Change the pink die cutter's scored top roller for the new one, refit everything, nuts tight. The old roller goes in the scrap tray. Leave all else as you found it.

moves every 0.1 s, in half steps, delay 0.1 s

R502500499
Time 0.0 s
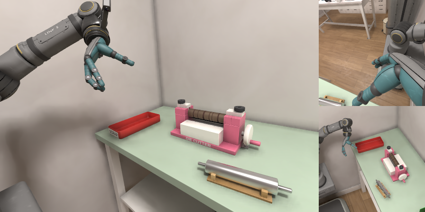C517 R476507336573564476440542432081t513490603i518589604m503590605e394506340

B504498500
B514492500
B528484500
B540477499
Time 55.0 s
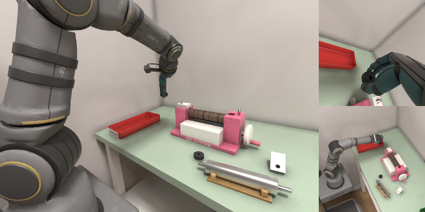C517 R499539404492598519507481598027t512520604i518559605m503560605e459475308

R472618484506572517500
R478602486494556513500
R482584489487546506500e518504517
R482572496485538505500e519506525
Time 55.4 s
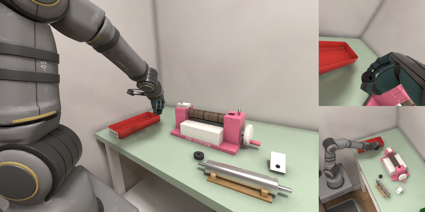C517 R494558402493596525546481586027t513520604i518559605m503560605e458475309

R485566499482534502500e520508534
R487558500474528498500e525512538
R490554501466522494500
R487550500462518494500
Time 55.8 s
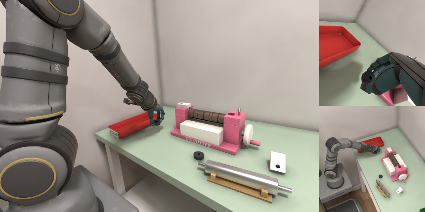C517 R492569402496599516563490577027t513520604i518559605m503560605e462477315

R489546499471512495500
R494542500
R500530500
hold
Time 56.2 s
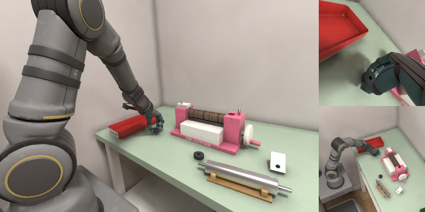C517 R490577401499600500568500574027t513520604i518559605m503560605e467480321

R502504499
hold
hold
hold
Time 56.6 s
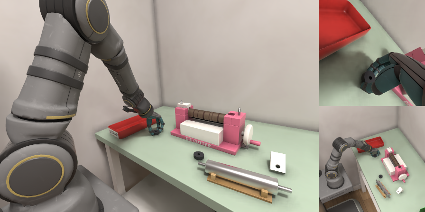C517 R490578401500600500568500574027t513520604i518559605m503560605e468480321

Rt501507499i499495499m500498500
R502502499t500501500i500499500m500499500
R502500499t500499500i500501500m500501500
Rt500499500i500502500m500502500
R500496500t500498500i500502500m500503500
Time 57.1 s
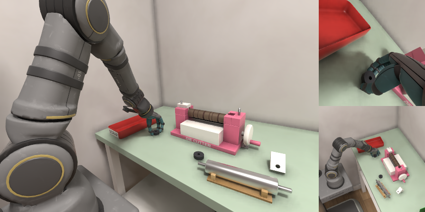C517 R490578401500600500568500574030t513518605i518560605m503561605e468480321

R500490500t500498500i500503500m500503500
R503468501t500492500i500507500m500508500
R509440501i500507500m500506500
R520402502499508498500
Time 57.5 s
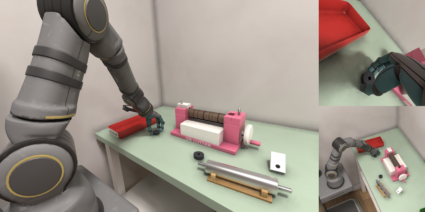C517 R490575401500600500568500574040t512514605i518565605m503566605e466479319

R530374503499516496500
R539352504499520492500
R544348504499518492500i499501500
R555362507501512489500
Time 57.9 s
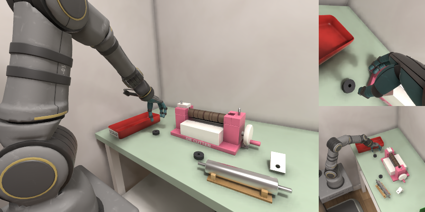C517 R496554402503600500574498567046t512510605i518569605m503569605e458475312

R572390508501504491500
R602438510501496496500
R628484512501490502500
R628526512499484509500
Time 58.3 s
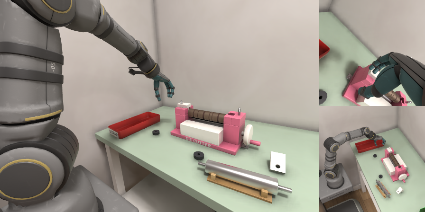C517 R509537403507600500575494566047t512509605i517569605m503569605e462476312

R607550511499480515500e613542509
R565560506500482513500e591540501
R530558503e562530496
R508542499
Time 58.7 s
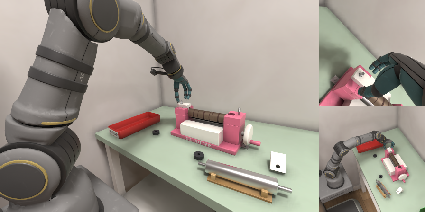C517 R525545405500600500568500573047t512509605i517569605m503569605e479483314

hold
hold
hold
hold
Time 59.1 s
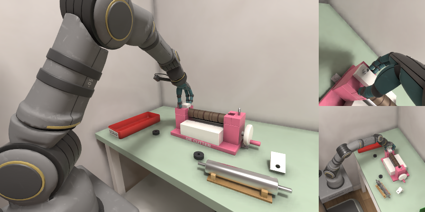C517 R525549405500600500567500574047t512509605i517569605m503569605e480483313

R503500501t500506500i500494500m500495500
R503502503t500511500i500489500m500489500
Rt500512500i500488500m500488500
R501498502t500511500i500489500m500489500
R500482500t500503499i500498499m500500499
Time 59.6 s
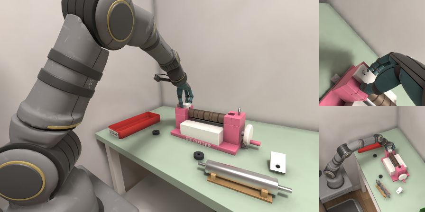C517 R526549405500600500567500574029t512518605i517559606m503559606e480484314

R500464500t501509497i500496498m501499498
R500444500t502515495i500492497m501497498
R500430500501502496500i500491498
R498402501511508475500t501515497i500489498m500494499e456474483
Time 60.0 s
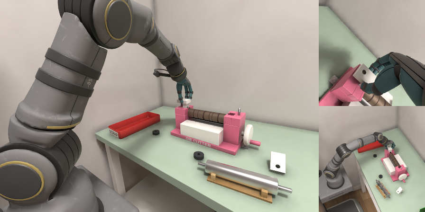C517 R526541405500600500568500574027t513520604i518559605m504560605e479483313

R496378506521514455500t501514497e417460484
R491364518526514439500
R487368538523508431500t501515496
R489394573518498433500
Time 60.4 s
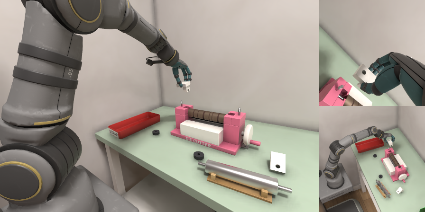C517 R525520408530595511568470567027t513519604i518559605m503559605e465477311

R489430607514488434500
R491480632507478439500
R489526639502468442500
R492576621495458447500
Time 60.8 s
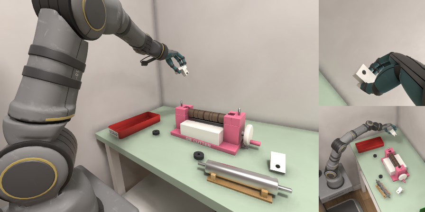C517 R525512428560577520546446571027t513519604i518559605m503559605e470481321

R493616593488448451500
R494644565482444458500e559550539
R494658546473442465500e567556530
R497662537465442470500e568564528
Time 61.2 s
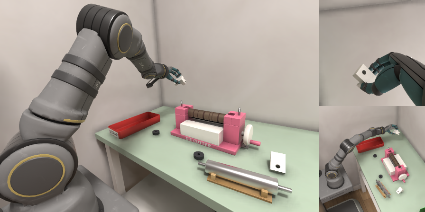C517 R524532442571562534508446584027t513519604i518559605m503559605e480489330

R498662532456446475500e558568534
R500656532447450480500e534564546
R501648529442456485500e500554563
R501618523444468496500e458534575
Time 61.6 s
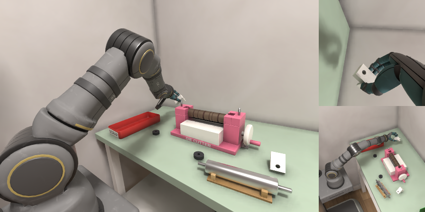C517 R524559447568564537475473593027t513519604i518559605m503559605e486500337

R501580516448478503500
R500544513456488506500
R497526509470492506500
R499524504
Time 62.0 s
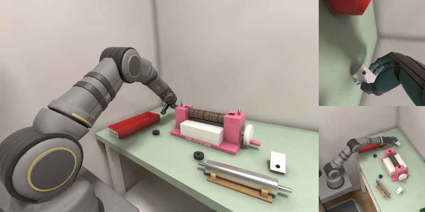C517 R523571450563573525466498594027t513519604i518559605m503559605e473504350

R502522499
hold
hold
R501500497
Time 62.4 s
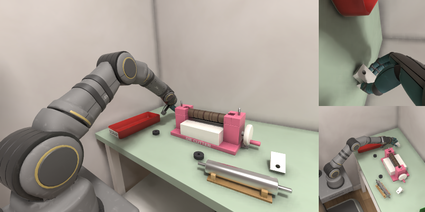C517 R523574450563574524465500594027t513519604i518559605m503559605e473505352

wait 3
R502500499t502511498i499492498m500496499
R502502499t500504499i500497499m500499499
R502500499t500499500i500501500m500501500
Rt500499500i500501500m500502500
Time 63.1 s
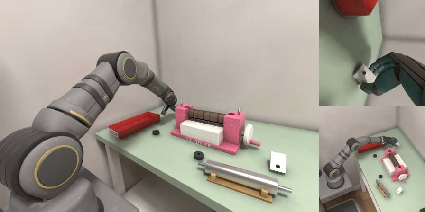C517 R523574450563574523465500594030t513518604i518560605m503560605e473505352

R499498498t500498500i500502500m500502500
R497492497t500498500i500502500m500503500
R487474492500502500500t500494500i500507500m500505500
R477450489504506499500t500490500i500511500m500510500
R478412486522516495500t500492500i500509500
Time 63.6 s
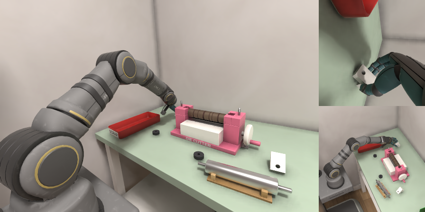C517 R522572449563574523466500594038t513514604i518564605m503565605e470502351

R488382483537528490500
R504360473549540488500t500498500
R513358458549548490500
R527378428544552494500
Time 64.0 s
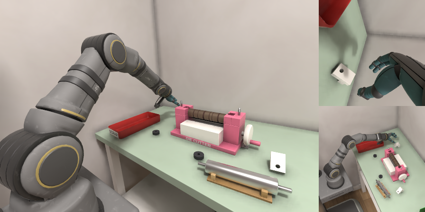C517 R521553446571566527481481596052t513507604i518571605m503572605e466491342

R540408398537554498500
R552446373528552501500
R561476360518550504500
R565492354511550509500
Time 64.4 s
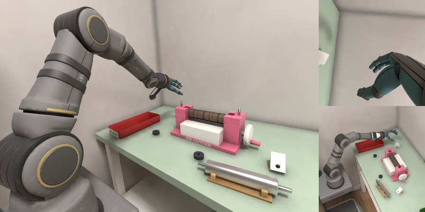C517 R527537429578560517510461591052t513507604i518572605m503572605e461482331

R565500352508548510500
R565504352506548513500
R562510357507548515500
R554534379508548516500
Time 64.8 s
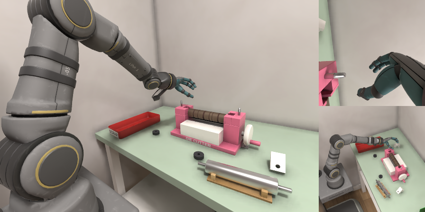C517 R538537404577564499536457583052t513507604i518572605m503572605e458478321

R541562408508546518500
R528580444506536513500
R516582472504524507500
R507576489
